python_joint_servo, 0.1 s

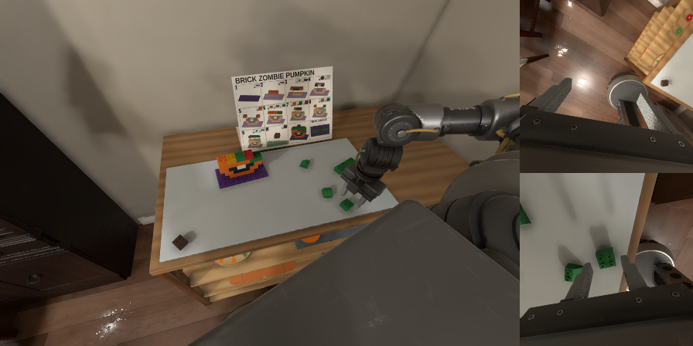R joints 109 87 -128 135 -75 -13 43, 277 -475 56, 0 0 -100, -100 -5 0, 48. L joints 146 39 -138 95 -81 40 131, 495 405 375, 0 0 -100, 0 -100 0, 110. Torso joints 683. Base. Head -30 50. Camera 117 -39 614, 56 -32 -77, -50 -87 0
right.servo_j([1.905, 1.511, -2.241, 2.350, -1.313, -0.220, 0.753])
right.gripper.move(0.048)
left.servo_j([2.556, 0.683, -2.408, 1.662, -1.419, 0.693, 2.286])
left.gripper.move(0.110)
torso.move(0.683)
base.move(0.000, 0.000, 0.000)
head.move(-0.524, 0.873)

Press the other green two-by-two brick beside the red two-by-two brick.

right.servo_j([1.861, 1.494, -2.264, 2.323, -1.254, -0.256, 0.731])
left.servo_j([2.555, 0.682, -2.408, 1.660, -1.418, 0.693, 2.286])
